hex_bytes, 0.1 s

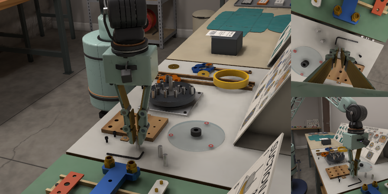R -57 549 913, 0 100 0, -97 0 25, 10. Base. Camera 1413, -3 43 90, 100 6 0

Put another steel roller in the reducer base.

8008007CD800800800FFF800800800
